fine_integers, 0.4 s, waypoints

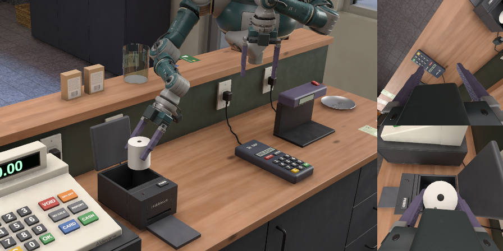R 490 -368 174, 42 -48 -77, -75 -66 0, 64. L 348 -17 385, 0 0 -100, 0 -100 0, 80. Camera 2033 -238 990, -91 1 -42, -1 100 5
49009,-36756,17439,24747,-11168,8889,6353,34829,-1748,38543,31414,23,8,8000

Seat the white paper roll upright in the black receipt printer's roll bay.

51635,-38927,17239,25198,-10511,9168,5300,34846,-1747,38579,31413,15,4,8000
